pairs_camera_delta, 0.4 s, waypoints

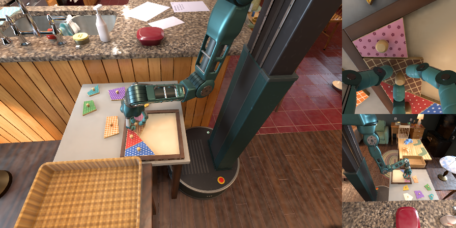R -164 44 787, -2 65 76, 64 60 -49, 24, tips 0 -20 152, 18 10 152, -18 10 153. Base. Camera 1414, 2 -63 -77

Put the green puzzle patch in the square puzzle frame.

position x=-6 y=-17 z=-17 rotation rx=+0.0 ry=-0.3 rz=-0.4 grip=+6 thumb thumb_x=+0 thumb_y=-4 thumb_z=+1 index index_x=+3 index_y=+1 index_z=+0 middle middle_x=-2 middle_y=+1 middle_z=+0 | base forward=+0 left=+0 turn_left=+0.0
